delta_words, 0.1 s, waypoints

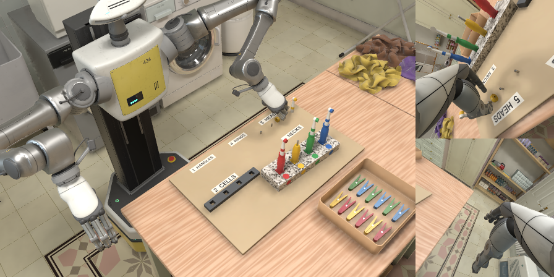R -322 827 491, 0 100 0, 57 0 -82, 104, tips 9 -10 133, 25 112 135, 7 113 135, -11 113 131. L 211 1021 1063, 29 91 31, -63 -6 78, 18, tips 15 -27 134, 16 -75 135, 7 -47 80, -11 -44 71. Base. Camera 1076, -4 73 68, 100 6 0

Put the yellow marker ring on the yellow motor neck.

R right 0 tipaway 0 L down 4 tipaway 0 close 2t500498500i500502500m500500499r500500499 B500500500
